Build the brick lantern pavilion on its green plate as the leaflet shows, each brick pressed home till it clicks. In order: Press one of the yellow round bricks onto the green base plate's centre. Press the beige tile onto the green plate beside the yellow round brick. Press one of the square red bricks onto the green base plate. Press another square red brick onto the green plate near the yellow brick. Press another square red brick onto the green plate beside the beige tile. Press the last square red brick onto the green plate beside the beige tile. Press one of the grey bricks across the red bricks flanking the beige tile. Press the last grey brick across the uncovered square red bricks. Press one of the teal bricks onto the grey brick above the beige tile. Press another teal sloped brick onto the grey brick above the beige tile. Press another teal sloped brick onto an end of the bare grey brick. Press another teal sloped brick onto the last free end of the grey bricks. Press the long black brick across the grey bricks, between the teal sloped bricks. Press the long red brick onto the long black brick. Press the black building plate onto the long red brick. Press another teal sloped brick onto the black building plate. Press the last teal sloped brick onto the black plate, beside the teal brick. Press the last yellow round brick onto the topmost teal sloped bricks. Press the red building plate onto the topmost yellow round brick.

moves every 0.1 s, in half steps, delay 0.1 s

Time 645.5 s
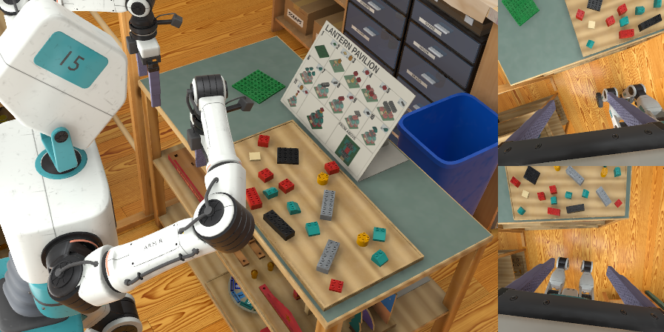C544 R488774511500600500535500406128e498719437 L444784608500600500535500406128e369722612

hold
B500500504
B500500513
B500500527
L498500501 B500500540
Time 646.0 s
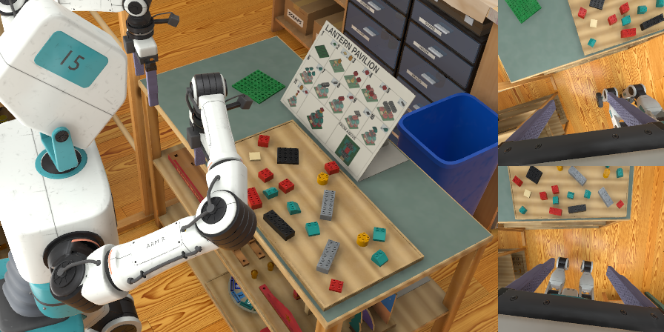C544 R488774513500600500537500407128e498719439 L440784609500600500537500407128e367722611

R499500503 B500500551
L498500501 B500500559
R498500501 L498500501 B500500566
B500500571
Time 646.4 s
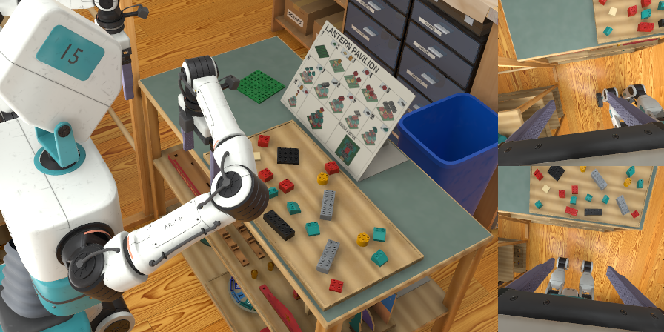C544 R482774528500600500552500414128e504719454 L419784615500600500552500415128e348723605

B500500574
B500500573
B500500569
B500500563
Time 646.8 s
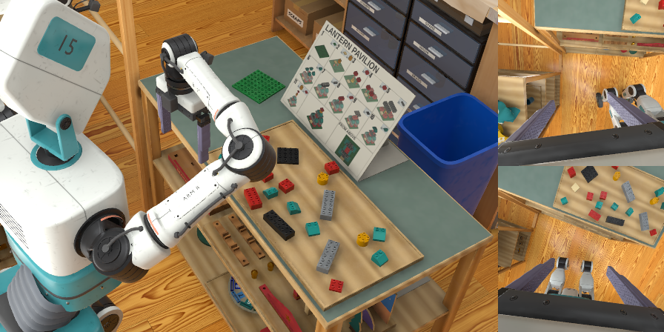C544 R470774545500600500570500428128e508719479 L390784616500600500570500428128e323723591

B500500556
B500500546
B500500534
R502500499 B500500521
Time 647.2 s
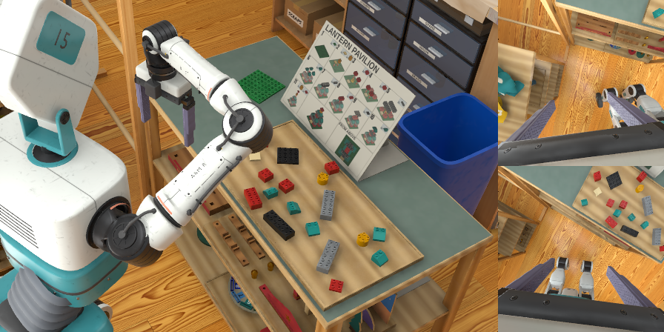C544 R460774556500600500580500440128e508719498 L369784613500600500580500440128e306723576

L502500499 B501500509
R502500499 L503500501 B507500501
L503500501 B519500499
B532500500
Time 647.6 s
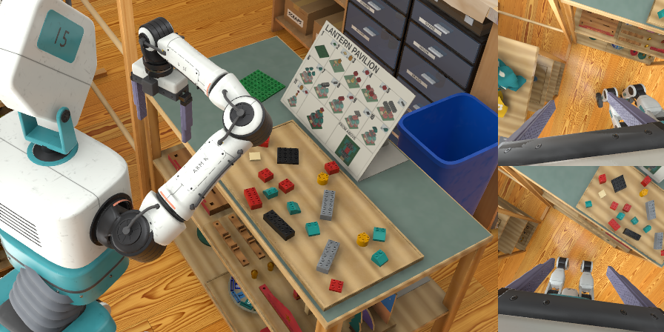C544 R459774559500600500582500442128e508719503 L367784613500600500582500443128e303723573

B544500501
B552500501
B558500501
B561500500
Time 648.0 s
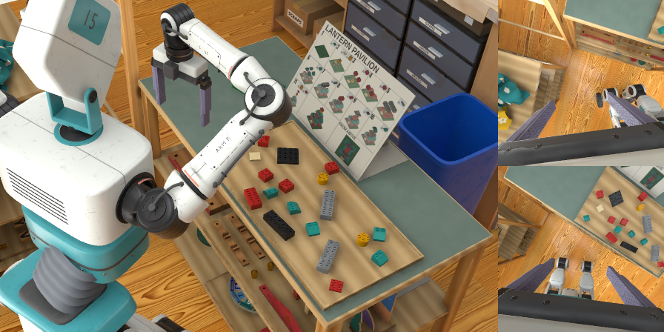C544 R471774576500600500582500443128e519719518 L379784630500600500582500443128e313722588

B560500500
B556500501
B549500501
B540500500
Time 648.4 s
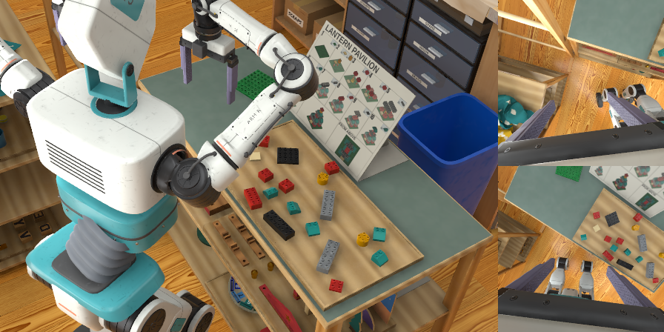C544 R486774597500600500582500443128e534719540 L393784652500600500582500443128e328722609

B529500500
B516500500
B504500498
B499500492
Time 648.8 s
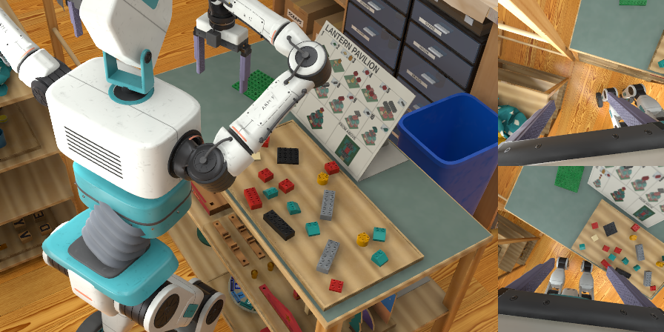C544 R492774606500600500582500443128e542719551 L400784661500600500582500443128e336722621

B499500483
B500500472
R503502501 B500500462
L502500499 B500500453
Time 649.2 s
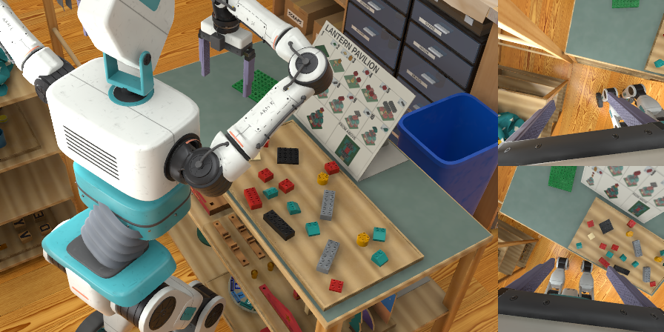C544 R496774602500600500578500437128e542719545 L408784662500600500578500438128e340722625

R502500499 B501500446
R502500499 L503500501 B501500439
B500500433
B500500428
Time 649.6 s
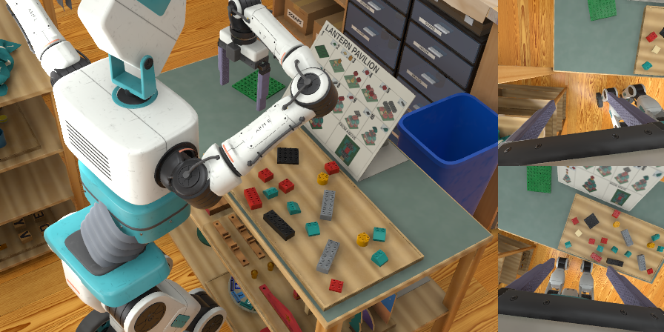C544 R507774589500600500566500425128e543719527 L431784665500600500566500425128e357722639

B500500425
B500500423
B500500422
L502500499 B500500422
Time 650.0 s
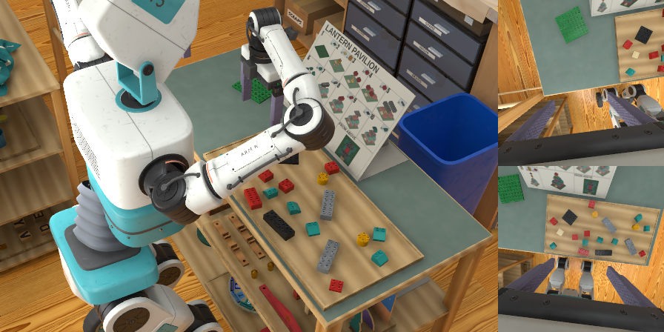C544 R518774570500600500547500412128e538719502 L461784661500600500547500412128e383722653

B500500423
B500500426
B500500431
B500500437
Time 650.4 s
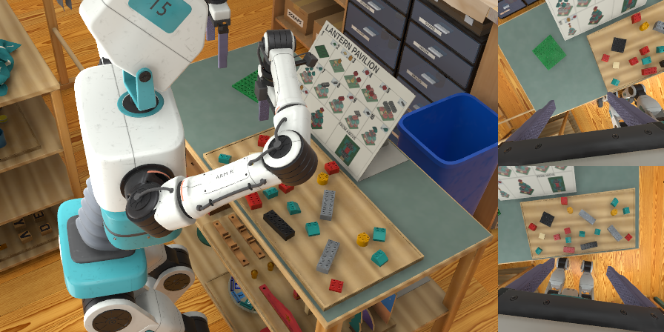C544 R524774549500600500525500403128e528719478 L490784651500600500525500403128e413722662

L498500501 B500500443
B500500450
B500500458
B500500467
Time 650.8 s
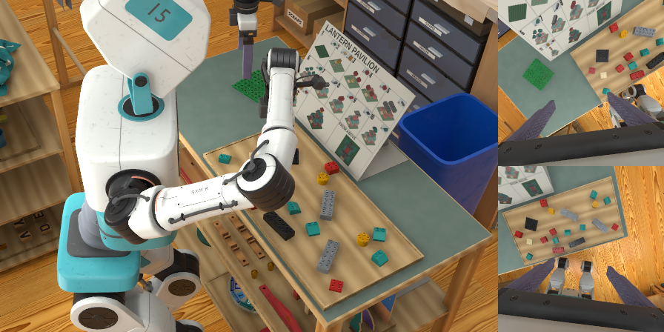C544 R526774534500600500508500400128e516719462 L509784640500600500508500400128e436722663

L498500501 B500500477
B500500487
R499500503 L499500503
hold
